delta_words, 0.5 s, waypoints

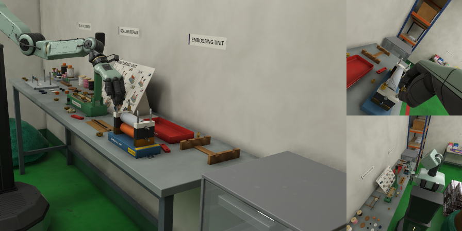R -221 357 1506, 14 99 -8, 55 -15 -82, 4, tips 19 43 148, 31 67 149, 8 66 150, -13 52 67. Base. Camera 534, 1 26 96, 100 -3 0

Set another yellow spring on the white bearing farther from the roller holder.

R down 14 tipaway 0 close 4t501509497i499496498m500495497r500500500 B500500500
